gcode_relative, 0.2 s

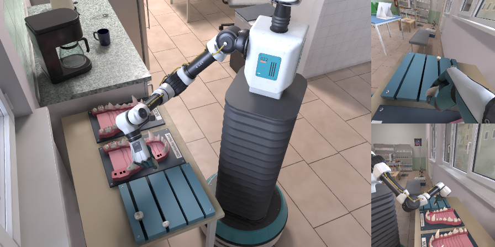R 446 -331 62, -21 37 -90, 85 53 2, 6, tips 15 31 125, 16 59 125, 7 45 62, -10 43 56, -22 42 51. Base. Camera 1180 159 1145, -65 -31 -69, -42 91 0

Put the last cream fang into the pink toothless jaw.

G91 G1 X-45.3 Y-15.4 Z-0.7 A-0.5 B0.2 C13.3 S0.0
